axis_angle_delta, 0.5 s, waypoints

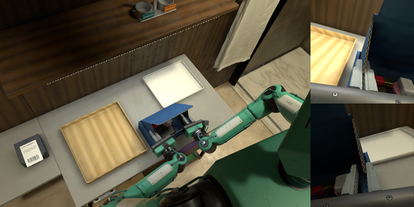R 531 -93 115, 97 6 -22, 5 -100 -6, 16. L 505 105 117, 96 20 -20, 21 -98 6, 2. Base. Camera 54 399 1286, 44 -28 -85, -41 -91 9

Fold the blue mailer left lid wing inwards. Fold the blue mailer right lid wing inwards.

right position: -3.2 -0.1 1.0; rotation: -0.01 0.81 -0.59 0.8; gripper: 2.2
left position: 0.0 0.1 -0.2; rotation: -0.24 0.97 -0.06 1.0; gripper: 0.0
base: 0.0 0.0 0.0
